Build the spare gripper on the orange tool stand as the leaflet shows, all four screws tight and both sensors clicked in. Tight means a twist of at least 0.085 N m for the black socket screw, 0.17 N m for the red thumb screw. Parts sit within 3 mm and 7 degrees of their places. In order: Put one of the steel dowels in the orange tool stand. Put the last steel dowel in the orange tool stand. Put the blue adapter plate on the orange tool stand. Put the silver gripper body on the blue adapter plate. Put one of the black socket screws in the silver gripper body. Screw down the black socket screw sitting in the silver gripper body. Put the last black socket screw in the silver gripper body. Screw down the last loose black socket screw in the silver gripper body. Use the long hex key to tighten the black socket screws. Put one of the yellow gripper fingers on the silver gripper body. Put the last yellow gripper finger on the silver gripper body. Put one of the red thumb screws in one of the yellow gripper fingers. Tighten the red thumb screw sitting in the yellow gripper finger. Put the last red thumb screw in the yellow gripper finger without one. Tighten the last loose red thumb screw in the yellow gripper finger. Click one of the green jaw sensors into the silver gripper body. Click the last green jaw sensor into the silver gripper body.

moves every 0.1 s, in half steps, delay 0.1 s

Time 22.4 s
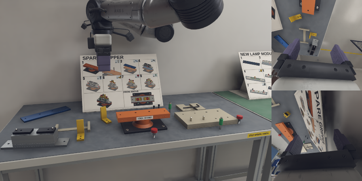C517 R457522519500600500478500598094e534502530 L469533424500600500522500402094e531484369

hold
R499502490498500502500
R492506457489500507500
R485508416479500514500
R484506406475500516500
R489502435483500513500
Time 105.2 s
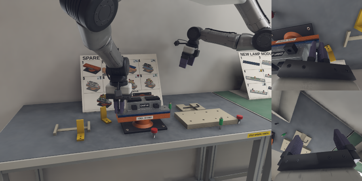C517 R569550538482597513558500582094e644511485 L481580438500600500403500523009e472486373

L489500509500620500500e470482524
L491500511500620500500e472484526
L493500511500620500500e472484528
L497500514500618500500e471484530
L499500514500618500500
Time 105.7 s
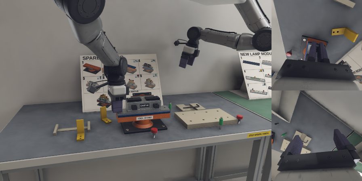C517 R569550538482597513558500582094e644511485 L479580441500600500478500598009e464482380

L503500514500618498500
L505500512500618498500
L507500513502620500500
L509498509502620500500
L511498507500612500514
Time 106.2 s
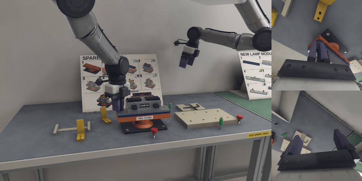C517 R569550538482597513558500582094e644511485 L480580444500600500577500563009e457478389

L508498505500572500507
L502498502500524498500
L496498500500460498500
L490498495500408500500
L491502489500384500500e523516462
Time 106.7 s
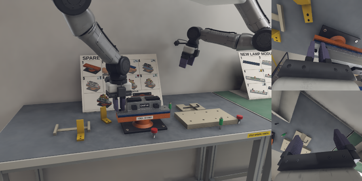C517 R569550538482597513558500582094e644511485 L480580445500600500589500546016e454476393

L491502487500380500500
L493500489500380500500
L495500486500380500500
L499500486500380500500
L503500486498382500500
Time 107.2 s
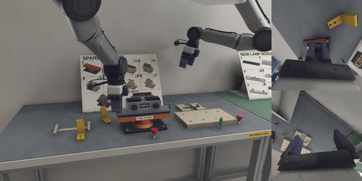C517 R569550538482597513558500582094e644511485 L479580442500600500498500600016e461480383

L507500489500382500500
L507500489500380502500
L509500491500380502500
L510500495500380500500e526514482
L514500497500382500500e525516484
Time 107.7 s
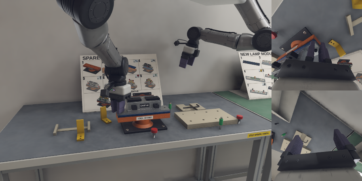C517 R569550538482597513558500582094e644511485 L480580439500600500410500543016e469485374

L512500499500390500500e527518484
L510502499500430500500e519512490
L504500500500474500500
hold
hold
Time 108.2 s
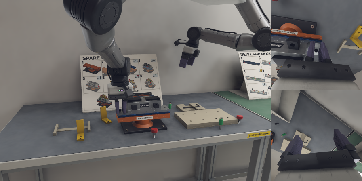C517 R569550538482597513558500582094e644511485 L483580439500600500402500480016e474488371

L500500500500496500484
L500500500500502500500
L496500500500544500500
L490500499500592500500
L488500503500616500500
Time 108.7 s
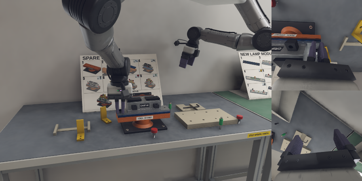C517 R569550538482597513558500582094e644511485 L482580438500600500400500501009e473487372

L488500505500620500500
L489500509500620500500
L491500509500618500500
L493500511500618500500e467482531
L495500514500618500500
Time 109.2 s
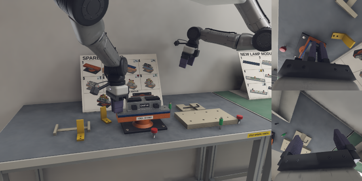C517 R569550538482597513558500582094e644511485 L479580440500600500456500590009e466483377

L499500514500620500500
L501500514500620500500
L505500512500618500500
L507500513500618500500
L509500511500620500500
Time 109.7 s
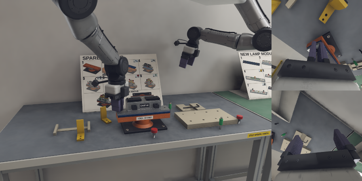C517 R569550538482597513558500582094e644511485 L479580444500600500561500579009e458479387

L511500507500612498514e472480546
L508500505500574498507
L502498502500524500500
L496498500500458500500
L490498495500406500500
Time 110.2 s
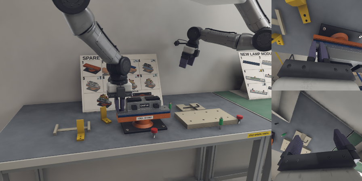C517 R569550538482597513558500582094e644511485 L481580445500600500596500529014e453475395

L489502489500384500500
L491502489500382500500
L493500489500382502500
L495500488500380502500
L501500486500380500500
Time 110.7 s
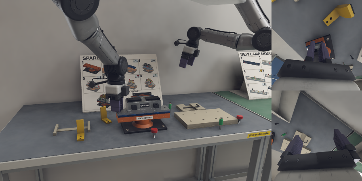C517 R569550538482597513558500582094e644511485 L479580443500600500521500598016e460480385

L503500486500382500500
L505500486500380502500
L507500489500380502500e524512474
L511500491500380500500
L510500495500380500500
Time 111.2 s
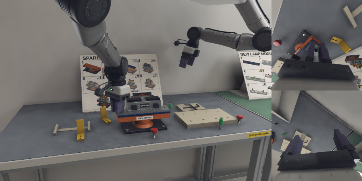C517 R569550538482597513558500582094e644511485 L480580439500600500422500562016e467484376

L514500495500380500500
L514500499500388500484
L510500501500426500500
L502502500500476500500
L494500499500542500500
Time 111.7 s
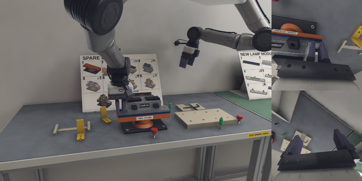C517 R569550538482597513558500582094e644511485 L483580438500600500402500479009e475488371

L490500501500592500500
L488500503500614500500e466480521
L488500505500620500500e464478525
L489500509500620500500
L491500511502620500500
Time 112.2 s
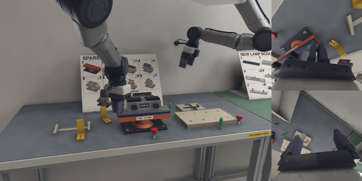C517 R569550538482597513558500582094e644511485 L480580439500600500422501562009e468484375

L493500511502620500500
L497500514500620500500
L499500514500620500500
L503500514500618500500
L505500512500618500500e471482540
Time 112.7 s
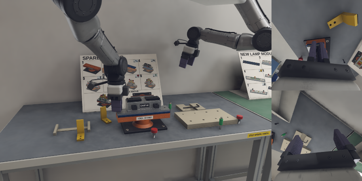C517 R569550538482597513558500582094e644511485 L479580442500600500522500598009e461481382

L507500513500618498500e468480543
L509500509500618498500e470480544
L511500507502612500514
L508500505502574500507
L502500502500524500500
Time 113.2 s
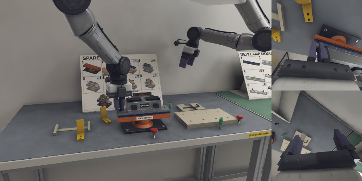C517 R569550538482597513558500582094e644511485 L481580445500600500595500530009e454476394

L496500500500460500500
L490500495500408500500
L489500489500384500500
L491500489500380500500
L495500488500380500500
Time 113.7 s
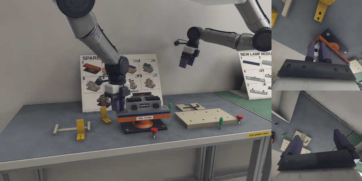C517 R569550538482597513558500582094e644511485 L479580444500600500561500579016e457478389

L497500486500380500500
L499500486500380500500
L501500488500382500500
L505500488500382502500
L509500489500380502500e526512474
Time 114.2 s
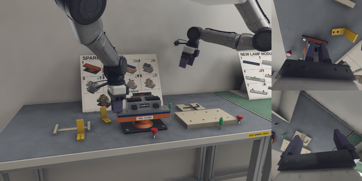C517 R569550538482597513558500582094e644511485 L479580440500600500456500590016e464482379

L511500491500380500500e524512478
L510500495500380500500
L512502497500380500500
L514502497500390500500
L508500499500430500500
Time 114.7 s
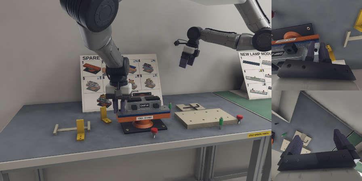C517 R569550538482597513558500582094e644511485 L482580438500600500400500501016e472486372

hold
L500500502500496500500
hold
hold
L500500498500500500484
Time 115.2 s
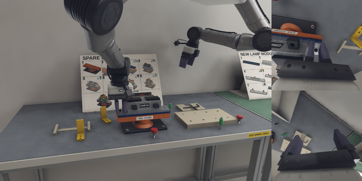C517 R569550538482597513558500582094e644511485 L483580439501600500402501480016e475488371

hold
hold
hold
hold
hold
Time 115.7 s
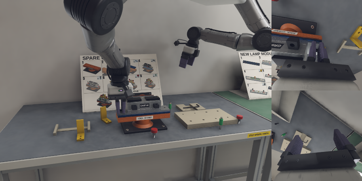C517 R569550538482597513558500582094e644511485 L483580438501600500402501480009e475488371

L498500502500508502500
L494500501500544500500
L490500501500582500500
L488500503500600500500
L490500505500604500500
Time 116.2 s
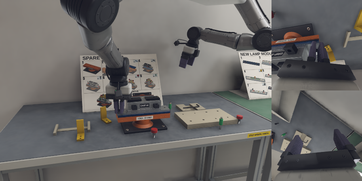C517 R569550538482597513558500582094e644511485 L481580438500600500402501521009e472487372

L489500507502606500500e470482524
L491500509502606500500
L493498511500604500500
L495498510500598500514
L498498506500562500506
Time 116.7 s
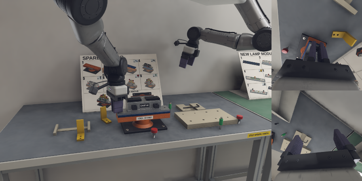C517 R569550538482597513558500582094e644511485 L479580440500600499462501592009e465482378

hold
hold
L500500500502500500500
hold
hold
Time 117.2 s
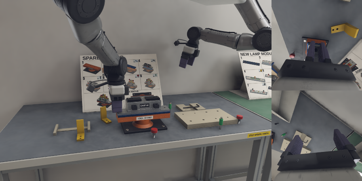C517 R569550538482597513558500582094e644511485 L479580441500600500479500598015e463481380

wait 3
L500494500
L500486500
L498468500
L500450502
L507432509
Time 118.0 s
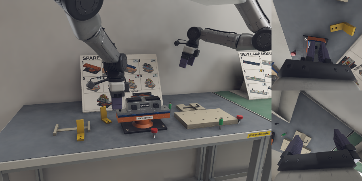C517 R569550538482597513558500582094e644511485 L479575441500600500479500598015e463480378

L518424520500500500509
L537432541
L553450563
L572472580500498500500e490548573
L579492589
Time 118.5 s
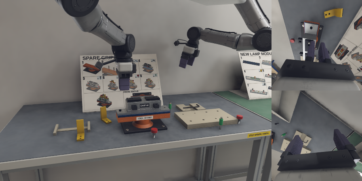C517 R569550538482597513558500582094e644511485 L488558451500600500479500598018e461477380

L581514591
L581530587
L577546583
L572560580500498500500
L570568578
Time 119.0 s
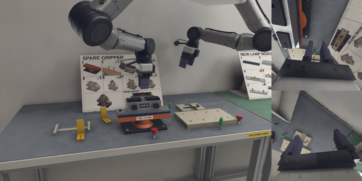C517 R569550538482597513558500582094e644511485 L509565475500600500478500598024e465497405

L568568572
L555568559
L540568544
L522558524
L509544511
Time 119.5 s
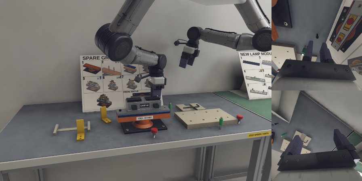C517 R569550538482597513558500582094e644511485 L523584490500600500477500597024e479511425

L502526502
L500512500
hold
hold
hold
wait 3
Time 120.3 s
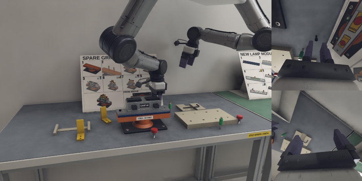C517 R569550538482597513558500582094e644511485 L524589491500600500477500597024e482513427

L500504498
L500508496500498500500
L501516494
L500522496
L502520498
L502514500
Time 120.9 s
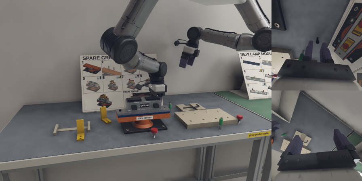C517 R569550538482597513558500582094e644511485 L524592490500600500477500597024e484514427

L500508500
L500504500
hold
hold
L500500500498500500476
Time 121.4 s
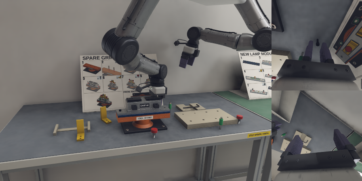C517 R569550538482597513558500582094e644511485 L524594490500600500477500597024e484514427

hold
hold
hold
hold
hold
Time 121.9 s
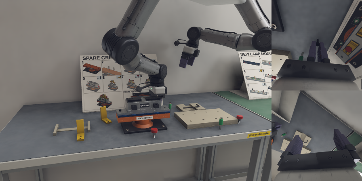C517 R569550538482597513558500582094e644511485 L524594490500600499477501597009e485514427

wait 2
L500496500
L500488498500498500500
L500474496500494500500
L501460490500488500500
L502448476500470500500
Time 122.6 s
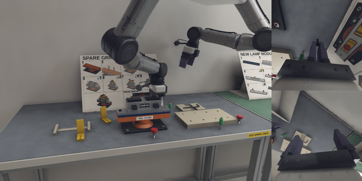C517 R569550538482597513558500582094e644511485 L524591490500600499475501597009e484514426

L507442462500452500500e494496449
L510440449500434500500
L509442443500422500500
L512452435500416500500
L512462433500414500500
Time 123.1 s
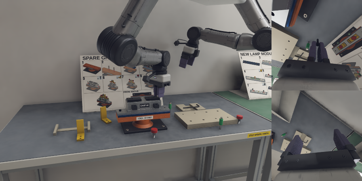C517 R569550538482597513558500582094e644511485 L526576480500600500433500574009e484513411

L512476435498418500500
L511486437498426500500
L511494443500452502500
L510500451
L505506462500512500500
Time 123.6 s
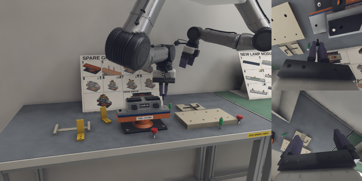C517 R569550538482597513558500582094e644511485 L529570462500600500401500517009e493513390

L504512472500532500500
L501516484500534500500
L503516492500524500500
L502512496
L500508498500504500500
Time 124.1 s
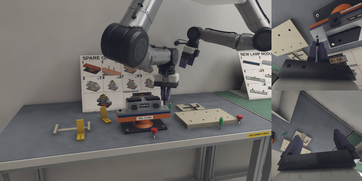C517 R569550538482597513558500582094e644511485 L530573456500600500407500536009e491510386

hold
hold
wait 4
L500502500
hold
L500504498
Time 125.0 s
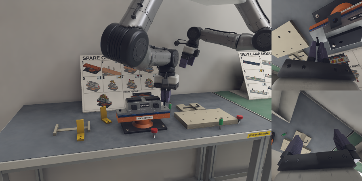C517 R569550538482597513558500582094e644511485 L530574456500600500407500537009e491510386

L502506498
L502508498
L500508500
L498510500
L500514500
